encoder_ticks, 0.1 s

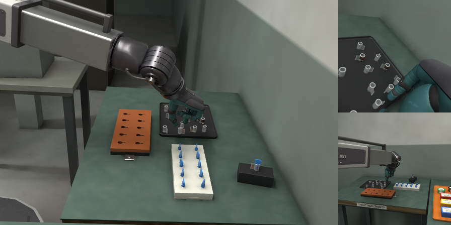R joints 27 79 189 35 -59 -51, 729 -229 54, -4 16 -99, 97 24 0, 0, tips 22 32 123, 21 64 123, 6 29 74, -8 26 66, -19 29 67. Torso joints 679. Base. Camera 449 -970 495, 27 84 -46, 96 -28 7
2358,2944,189,2446,1378,1468,0,22,32,123,21,64,123,6,29,74,-8,26,66,-19,29,67,679,0,0,2048

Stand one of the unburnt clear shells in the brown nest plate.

2357,2942,201,2457,1366,1463,0,21,32,123,21,64,124,6,29,74,-9,26,69,-16,29,65,679,0,0,2048
